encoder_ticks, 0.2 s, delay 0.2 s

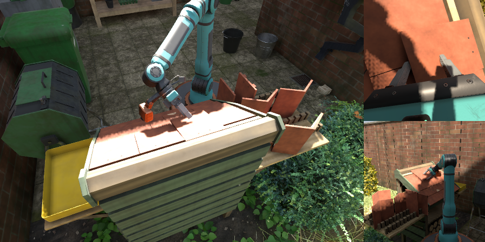R joints -3 0 109 56 72 18, 659 205 961, 7 79 -60, 53 48 70, 75. Base. Camera 1204 502 1630, -57 -34 -75, -51 86 0
2016,2049,3286,2684,2870,2253,75,0,0,2048

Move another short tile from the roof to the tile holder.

2043,2047,3319,2810,2911,2035,72,0,0,2048
